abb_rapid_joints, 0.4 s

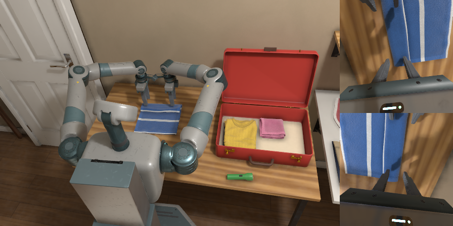R joints 100 18 -108 81 102 -77 -29, 680 -77 821, 0 -1 -100, 100 -2 0, 49. L joints 104 19 -114 83 105 -73 -33, 678 92 820, 0 0 -100, -100 3 0, 49. Torso joints 574. Base. Camera -578 -393 2050, 67 19 -72, 15 -98 -11
T_ROB_R: MoveAbsJ [100.1,18.4,-108.1,81.1,101.7,-77.2,-28.8], vmax, fine, tool0;
T_ROB_R: g_MoveTo 49.4;
T_ROB_L: MoveAbsJ [103.6,19.1,-114.1,82.9,105.3,-72.7,-32.8], vmax, fine, tool0;
T_ROB_L: g_MoveTo 48.9;
Set_torso [573.9];
Set_base [0.0,0.0,0.0];

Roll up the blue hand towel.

T_ROB_R: MoveAbsJ [97.2,15.8,-106.8,72.0,107.6,-82.8,-35.7], vmax, fine, tool0;
T_ROB_R: g_MoveTo 30.5;
T_ROB_L: MoveAbsJ [100.8,16.4,-113.6,73.9,112.2,-78.5,-40.1], vmax, fine, tool0;
T_ROB_L: g_MoveTo 31.0;
